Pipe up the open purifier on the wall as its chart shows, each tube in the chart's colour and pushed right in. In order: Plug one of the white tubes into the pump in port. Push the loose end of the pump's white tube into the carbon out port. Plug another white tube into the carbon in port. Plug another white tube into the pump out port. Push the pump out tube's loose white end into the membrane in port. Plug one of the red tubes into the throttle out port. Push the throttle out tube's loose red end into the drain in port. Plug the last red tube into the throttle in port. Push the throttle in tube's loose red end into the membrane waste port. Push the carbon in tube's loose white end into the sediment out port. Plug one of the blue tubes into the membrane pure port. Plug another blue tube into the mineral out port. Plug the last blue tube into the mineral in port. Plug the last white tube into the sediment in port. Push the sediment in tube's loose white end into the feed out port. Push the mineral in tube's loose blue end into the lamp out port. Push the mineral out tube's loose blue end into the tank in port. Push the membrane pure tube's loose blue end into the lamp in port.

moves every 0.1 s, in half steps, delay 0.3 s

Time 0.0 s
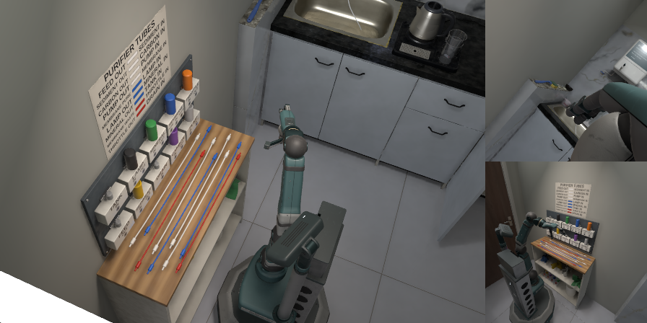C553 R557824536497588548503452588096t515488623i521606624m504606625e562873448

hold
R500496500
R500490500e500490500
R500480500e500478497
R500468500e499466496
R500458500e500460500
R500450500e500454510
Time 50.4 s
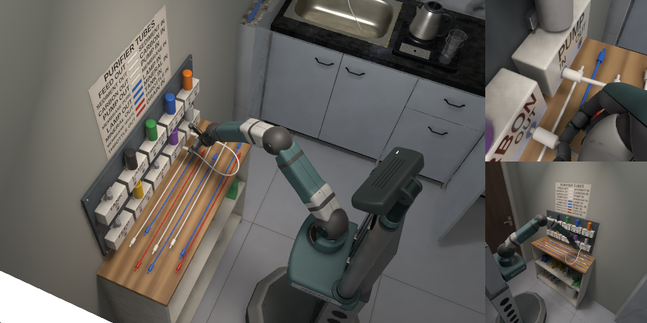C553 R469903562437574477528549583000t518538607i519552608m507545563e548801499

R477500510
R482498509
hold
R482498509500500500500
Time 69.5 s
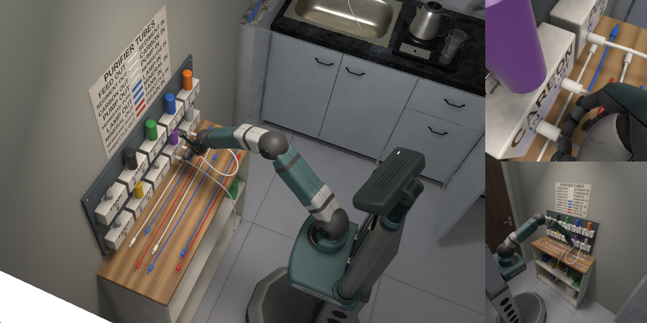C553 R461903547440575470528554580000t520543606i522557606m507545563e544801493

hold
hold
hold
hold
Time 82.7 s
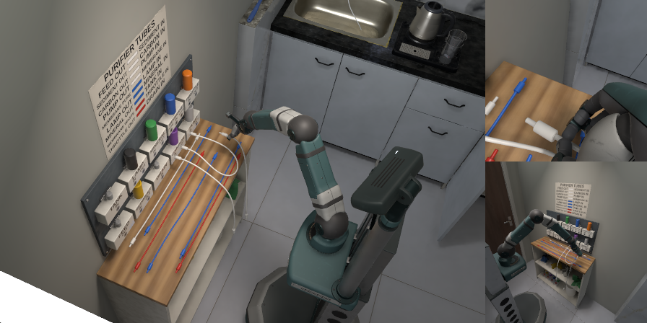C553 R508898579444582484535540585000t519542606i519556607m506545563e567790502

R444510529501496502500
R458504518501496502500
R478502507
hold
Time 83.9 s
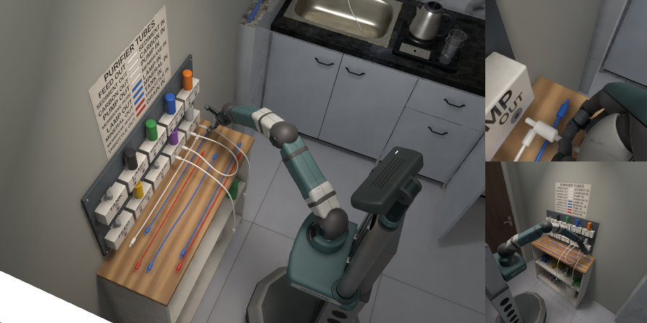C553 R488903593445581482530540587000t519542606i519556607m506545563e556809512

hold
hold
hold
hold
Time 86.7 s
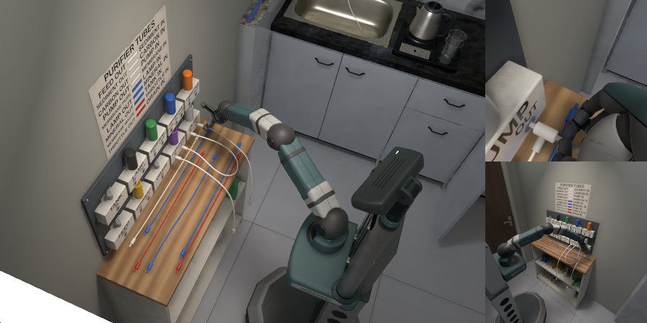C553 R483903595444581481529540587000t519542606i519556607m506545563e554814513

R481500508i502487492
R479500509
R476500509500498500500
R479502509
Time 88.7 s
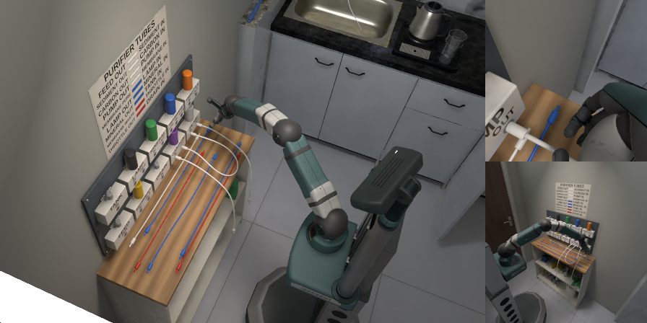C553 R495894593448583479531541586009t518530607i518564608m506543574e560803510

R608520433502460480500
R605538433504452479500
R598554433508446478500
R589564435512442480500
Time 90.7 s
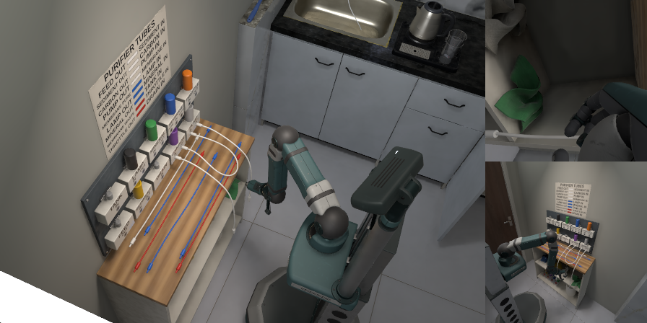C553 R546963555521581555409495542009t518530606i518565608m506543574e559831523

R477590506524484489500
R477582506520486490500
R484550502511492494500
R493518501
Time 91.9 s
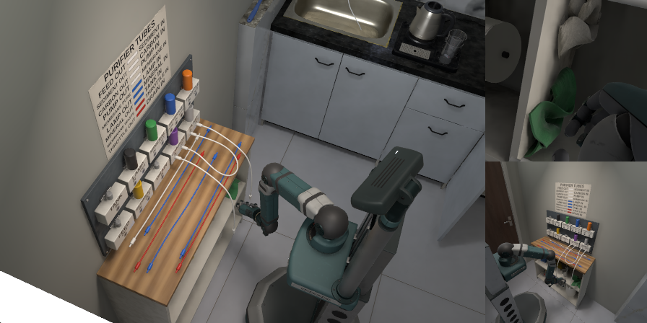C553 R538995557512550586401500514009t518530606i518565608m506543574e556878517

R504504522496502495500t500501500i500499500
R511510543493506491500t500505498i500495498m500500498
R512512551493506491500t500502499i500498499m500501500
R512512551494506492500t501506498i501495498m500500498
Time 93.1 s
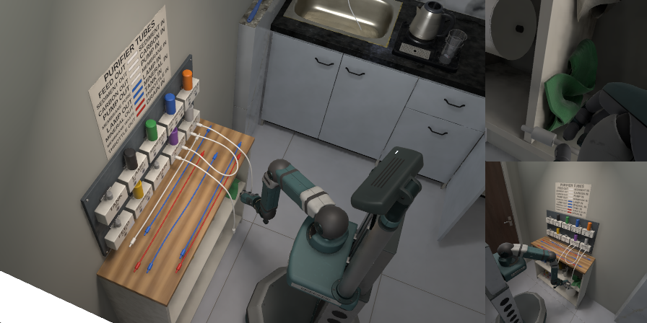C553 R543999574522553582403508521000t518536605i519558606m506543573e562877521

hold
Rt500504500
Rt500502500i500494500
Ri500494499
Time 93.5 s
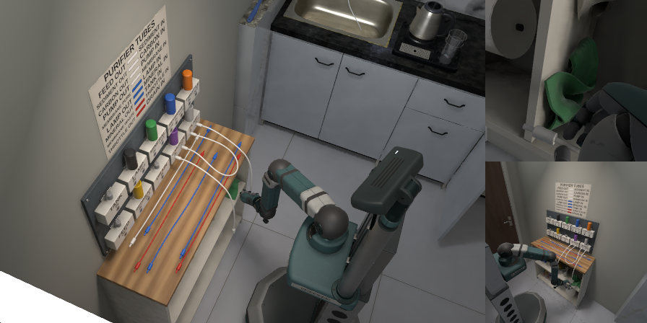C553 R543999574522553582403508521001t517535607i518559608m506544574e562877521

hold
Rt500504499i501494498
Rt500503498i501496498
Rt501508495i502491494m500500497
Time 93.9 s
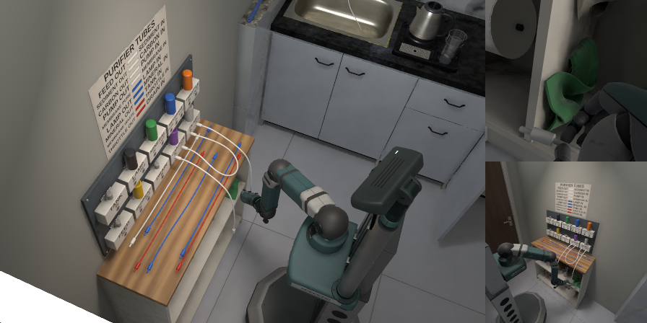C553 R543999574522553582403508521000t518537607i519554609m506544574e562877521

Rt502513492i503487491
Rt502514491i503486490m500500497
Ri503486491m500500497
Rm500500497
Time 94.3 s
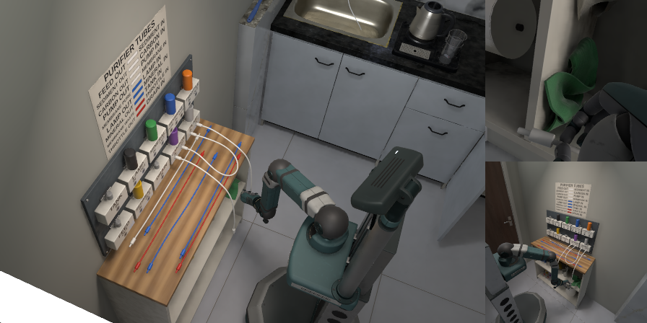C553 R543999574522553582403508521000t518537607i519553609m506544573e562877521

Rm500500497
Rm500500497
R502494496497502502500m500500497
R510462474483512514500m500500497
R517428451468524528500m500500497
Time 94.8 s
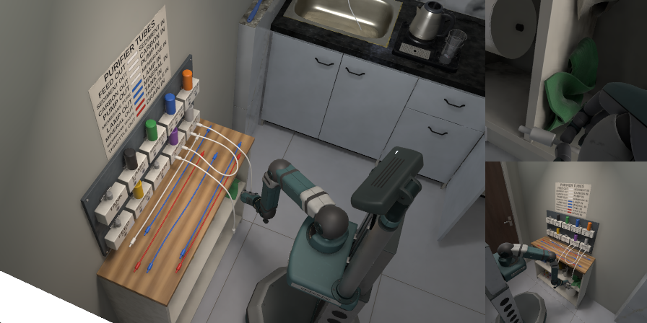C553 R543999574522553582403508521000t518537607i519553608m507544568e562877521

R518408442460530534500m500500497
R514402443459534535500m500501498
R508398448459536535500
R501396453460538534500m500501499
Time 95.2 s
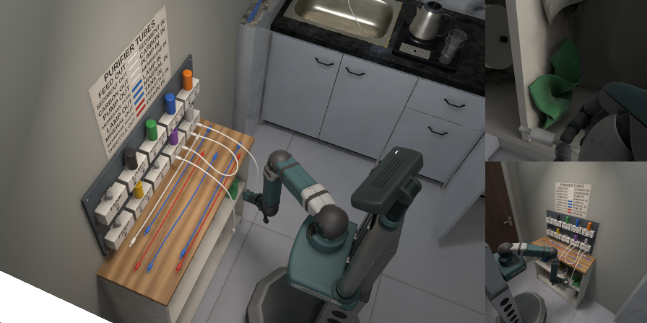C553 R545989566523568569405500532000t518537607i519553608m507544565e561865524

R497394457460540534500
R495394458461542531500
R494394457461542531500i503487491
R492392458461544528500
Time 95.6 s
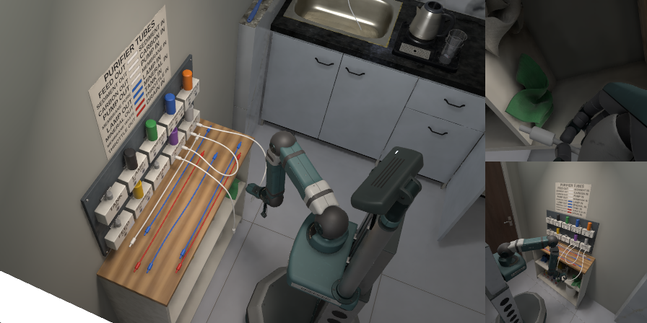C553 R546968554517590540418490557000t518537607i519553608m507545563e560837524

R492390458463546527500
R489388457461546525500
R483382460465546523500
R478376466466544522500
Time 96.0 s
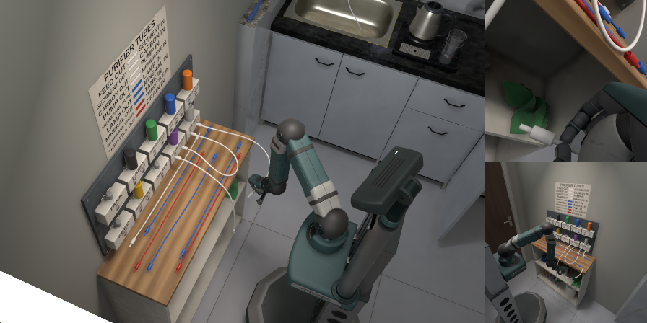C553 R544946544504600509442495582000t518537607i519553608m507545563e563810516

R473374473472540519500
R466374479475534517500
R462372487478530514500
R457372493483526514500
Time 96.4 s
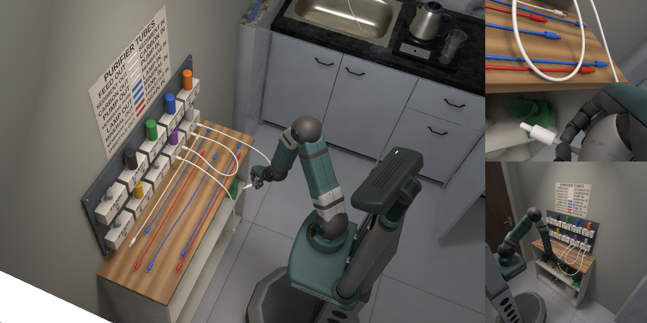C553 R539920535486598486472510595000t518537607i519553608m507545563e570785497

R453374499486522511500
R452376500486520511500
R450376501489518511500
R448378502489518511500
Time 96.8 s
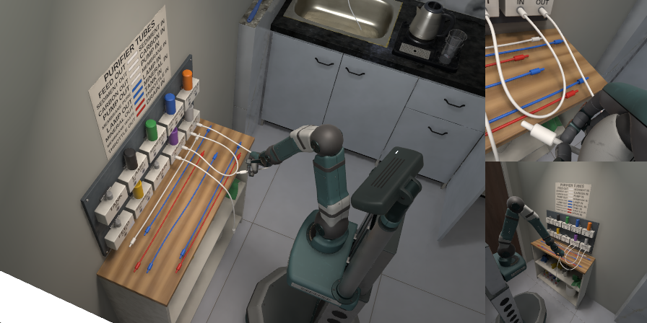C553 R531893532471593477491521597000t518538606i519553608m507545563e581770475

R447378504487520510500
R442386507487520510500
R427408517487524513500
R410438528486526514500
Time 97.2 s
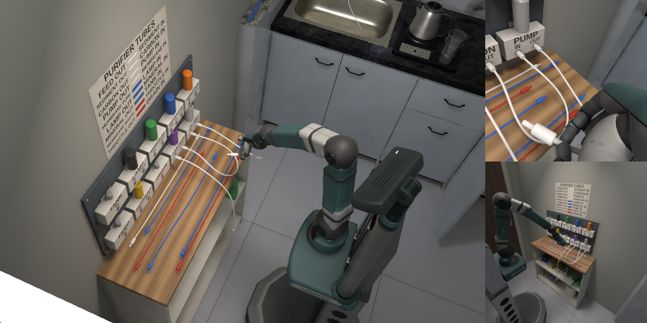C553 R520866533460588474503529596000t518538606i519553608m507545563e590765462

R402478537486526514500
R401510542487524513500
R403528545490524513500
R408534544491522512500
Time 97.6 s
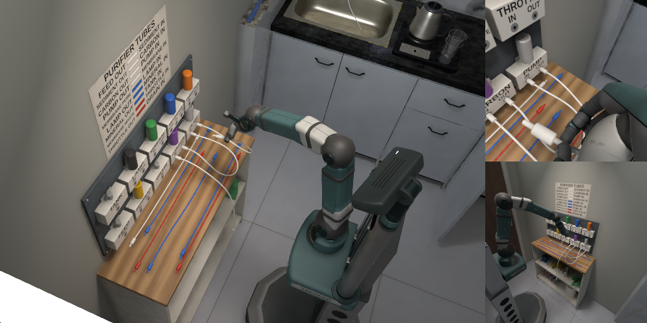C553 R503849537448581474516540590000t518538606i519553608m507545563e588766462

R420528537493516508500
R434520532497508505500
R444512526
R452506520
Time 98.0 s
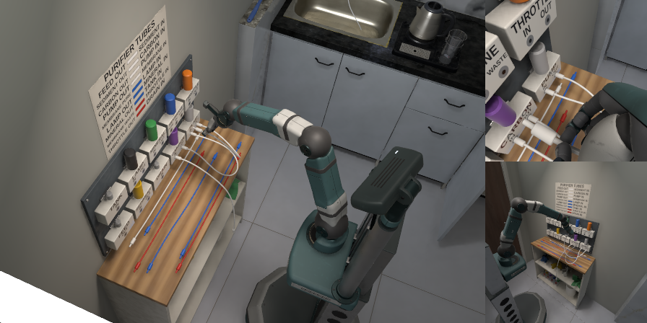C553 R483854546438575476527549583000t518538606i519553608m507545563e573772475

R471502512501498502500
hold
hold
hold
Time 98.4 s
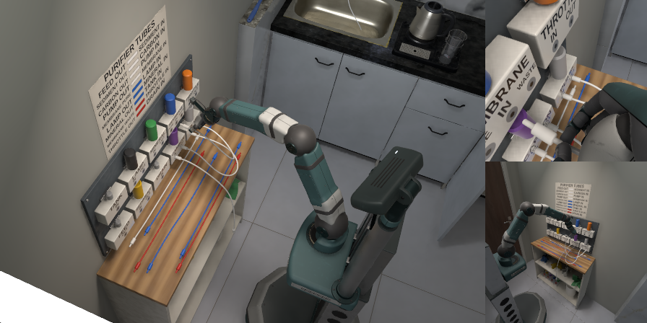C553 R471856552436573476528551582000t518538606i519553608m507545563e563779482

hold
hold
hold
R497500502
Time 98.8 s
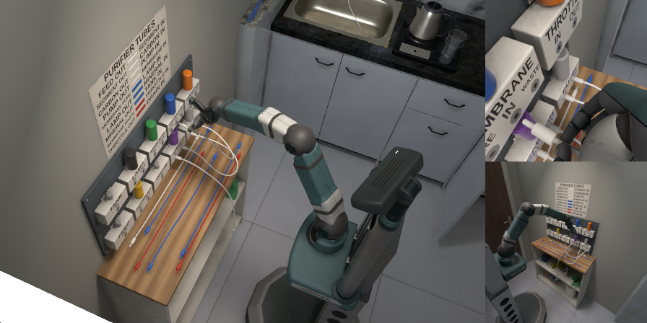C553 R471856552436573476527550582000t518538606i519553608m507545563e563779482

R494502505
R491504507
R489502506
R491500505
R491500505
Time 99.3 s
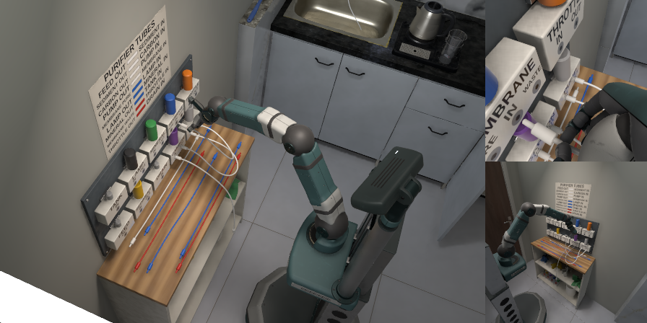C553 R470856552436573476527550582000t518538606i519553608m507545563e562780483

R492498506
R495498509
R496498508
R494498505
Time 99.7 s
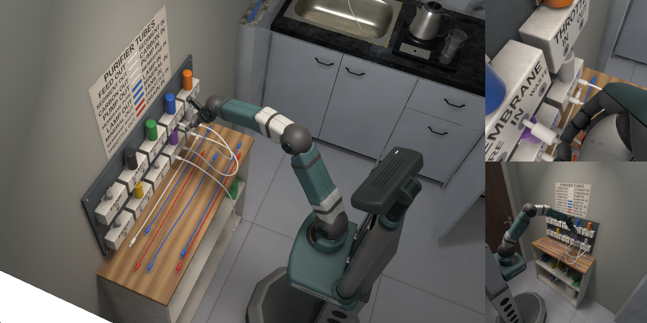C553 R468856554436573476527550582000t518538606i519553608m507545563e561781484

R492500503
hold
hold
hold
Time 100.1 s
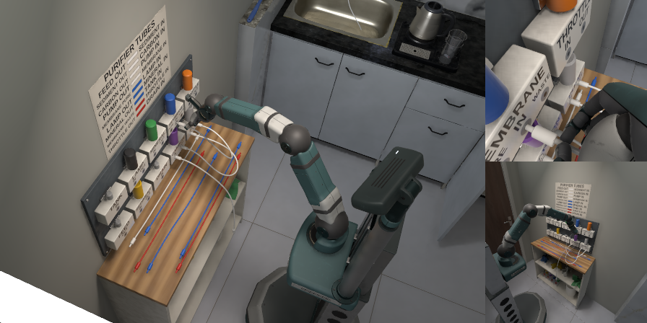C553 R467856555436573476527550582000t518538606i519553608m507545563e560782485

Rt502515492i503486491
R494500502t502516491i503485490
R492500503
R488500504t502516490
R487502506
R487500506
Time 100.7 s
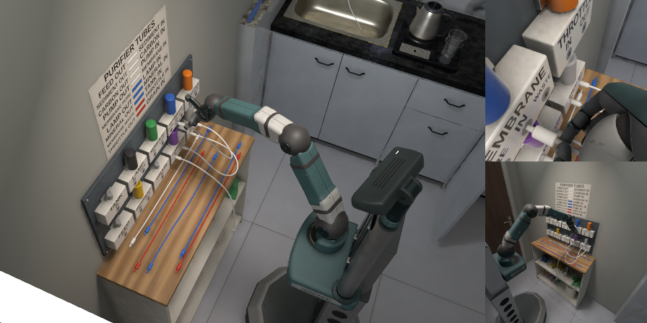C553 R467856555436573476527550582000t518538606i519553608m507545563e559782485

R485502507
R482502506
R481502508500500500500
R478502507
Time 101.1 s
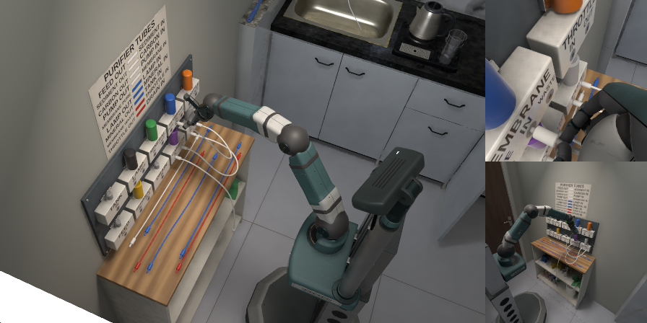C553 R466856555436573476527550582000t518538606i519553608m507545563e558784486

R478504507499500498500
Rt502516491
R481502508500500500500
hold
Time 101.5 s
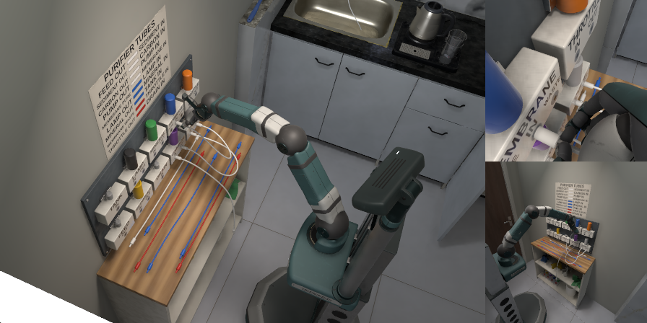C553 R464856556436573476527551582000t518538606i519553608m507545563e557785487

hold
R489500506t502515492i503486491m500500501
R497500502500500500500t501508495i501493495m500499504
R504494505t500499499i499503499m500499509
R509486505499502498500t500496500i499507500m499499510
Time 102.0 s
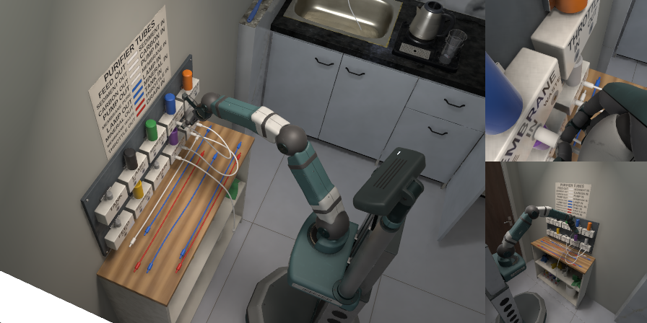C553 R464856556436573476528551582000t518538606i519553608m507545563e557785487

R519476505t500495501i499508500
R533470497m500499503
R558462464503496498500i500502500m500500502
R573460428505488496500m500500501
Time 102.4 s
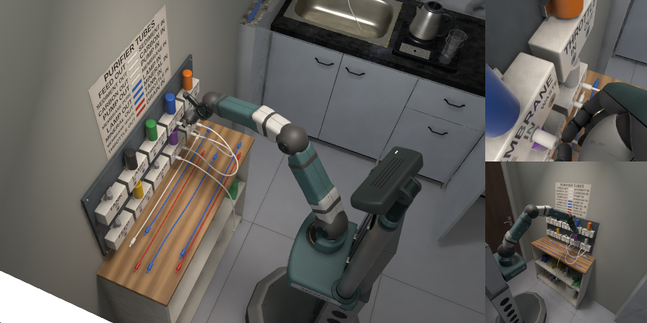C553 R465854556436573477528551581000t518536606i518557607m506543572e558784486

R557474394508478497500
R523494377510468497500
R484516376512462499500
R456526379513458500500
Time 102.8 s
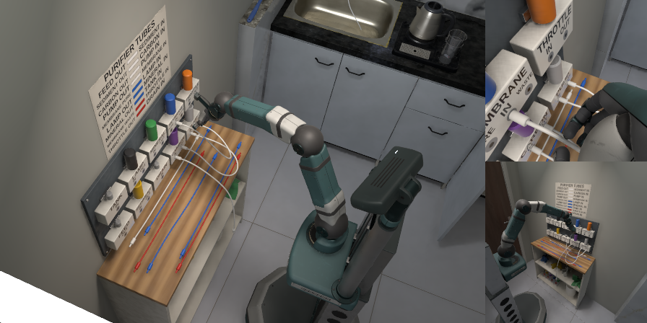C553 R478846546438574476525548584004t517533607i518561608m506543574e568775478

R443532379514458502500t500501500
R438534376514456504500
R438534376514456504500
R438534376514456504500
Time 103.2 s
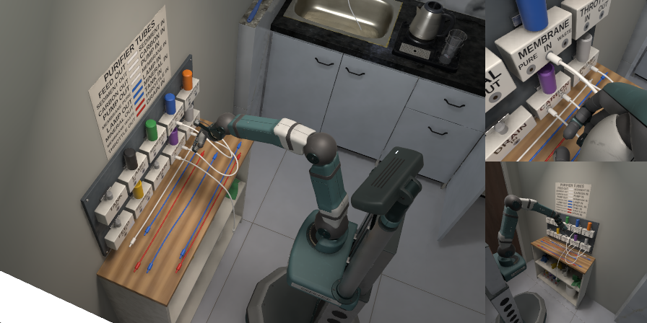C553 R475850521446577466500540592004t517533607i518561608m506543574e576769466

R438534376514458504500
R438534373512458506500
R438534373513458507500
R438538376515460509500
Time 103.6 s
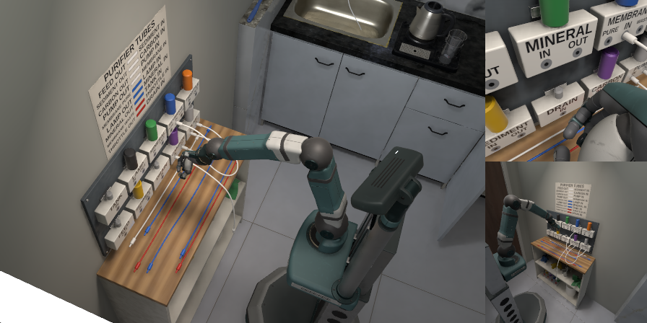C553 R463857495456580459469529591004t518534607i518561608m506543574e572769462

R438544379515460509500
R439554383513462507500
R441568396512468509500
R446580415510474510500
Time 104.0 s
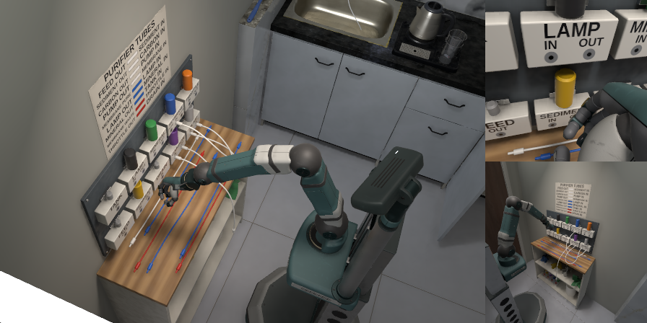C553 R451865470465582456442518580004t518534607i518561608m506543574e564772458

R455590439509480508500
R461600457508484507500
R466606476505490506500
R471610489505494506500
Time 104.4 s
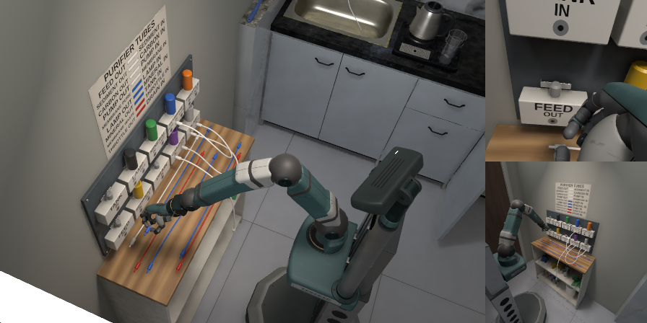C553 R440880451470585456425508566004t518534607i518561608m506543574e550779453

R473612495504494505500
R475604497504496505500
R484566500502498503500
R496524501
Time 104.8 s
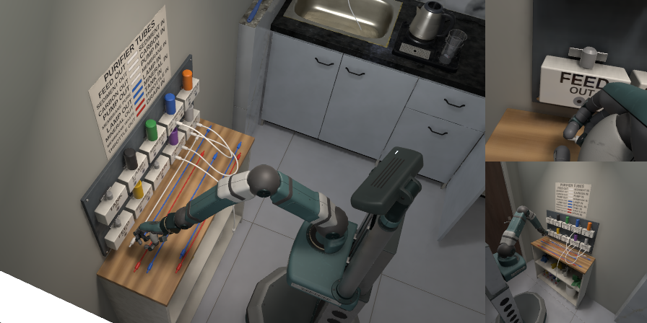C553 R433903446470586457420502560004t518534607i518561608m506543574e535793452

hold
R501500502
hold
hold
